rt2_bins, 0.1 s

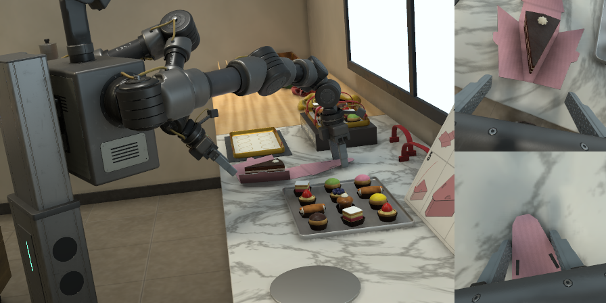R 718 -190 15, 10 -4 -99, -39 -92 0, 58. L 404 -58 59, 58 -25 -77, -39 -92 0, 110. Base. Camera -536 -1508 584, 53 81 -27, 81 -57 -11

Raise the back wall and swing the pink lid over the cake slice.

0 128 128 128 128 128 128 123 128 128 128 128 128 128 0 128 128 128
